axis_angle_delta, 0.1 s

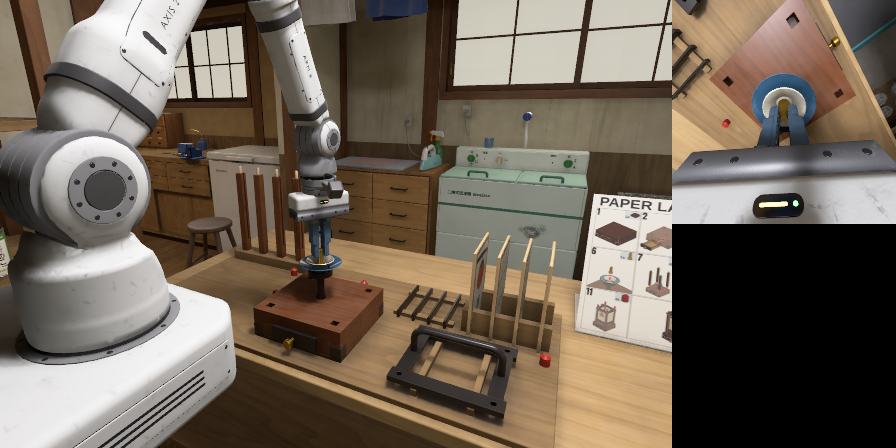R 488 -27 182, 0 1 -100, -84 54 0, 11. Base. Camera -166 -444 482, 83 48 -30, 50 -87 -2

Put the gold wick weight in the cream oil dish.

position: -0.1 0.0 -0.5; rotation: -0.04 -1.00 -0.03 0.1; gripper: 0.0
